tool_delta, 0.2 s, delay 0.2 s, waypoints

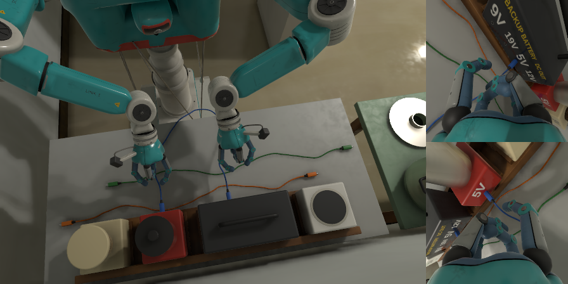R -158 729 144, 5 75 -66, -3 67 74, 0, tips 0 15 98, 21 0 124, 0 -16 76, -22 0 124. L 76 725 189, 24 75 -62, 29 -66 -69, 0, tips 0 -15 98, 21 0 123, 0 15 76, -22 0 123. Base. Camera 840, 0 94 33, 100 -1 0

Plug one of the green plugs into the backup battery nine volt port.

R525511485500528532501t500508486i500500500m500498504r499500500 L584502502500528470501t500492486i500500500m500502504r500500499 B500500499
